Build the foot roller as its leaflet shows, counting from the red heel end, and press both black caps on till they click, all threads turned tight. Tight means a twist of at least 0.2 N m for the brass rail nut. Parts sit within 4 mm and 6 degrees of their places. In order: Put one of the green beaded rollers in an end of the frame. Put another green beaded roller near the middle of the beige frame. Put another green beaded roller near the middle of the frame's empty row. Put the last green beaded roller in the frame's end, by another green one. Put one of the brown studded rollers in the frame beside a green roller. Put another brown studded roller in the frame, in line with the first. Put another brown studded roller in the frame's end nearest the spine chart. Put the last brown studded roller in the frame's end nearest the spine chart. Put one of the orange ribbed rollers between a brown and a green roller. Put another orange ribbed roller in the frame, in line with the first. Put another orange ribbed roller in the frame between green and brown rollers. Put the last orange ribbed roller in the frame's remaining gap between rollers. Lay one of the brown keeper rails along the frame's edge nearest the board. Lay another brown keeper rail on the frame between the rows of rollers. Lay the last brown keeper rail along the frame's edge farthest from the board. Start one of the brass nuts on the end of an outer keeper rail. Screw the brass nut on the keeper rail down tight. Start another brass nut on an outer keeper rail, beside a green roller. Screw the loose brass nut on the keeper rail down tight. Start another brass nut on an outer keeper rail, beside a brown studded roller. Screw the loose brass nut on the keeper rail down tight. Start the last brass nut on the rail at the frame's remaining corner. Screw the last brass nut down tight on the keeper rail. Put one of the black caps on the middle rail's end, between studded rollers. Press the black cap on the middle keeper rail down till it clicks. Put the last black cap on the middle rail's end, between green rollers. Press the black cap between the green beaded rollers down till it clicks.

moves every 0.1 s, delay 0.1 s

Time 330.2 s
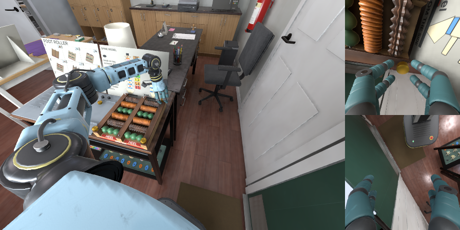C548 R603576246500600500426500567112t519434631i519566631m481566631r481434631e619549176 L490622387523597508474499597033t519525631i519475631m481476631r481524631e425564328 E533549

L500498501502428495500e489495495
L501498501501428498500
L500499501501428499500
L499499502501428499500
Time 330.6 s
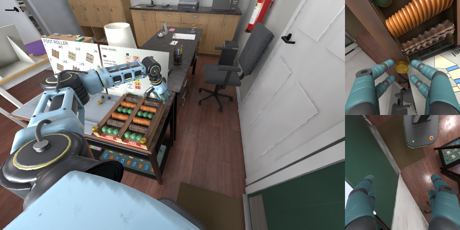C548 R603576246500600500426500567112t519434631i519566631m481566631r481434631e619549176 L490622388514596523416499554033t519525631i519475631m481476631r481524631e423563327 E533549

L497499503501429500500
L496498505501439500500
L496498506501452500500
L496499505501468500500
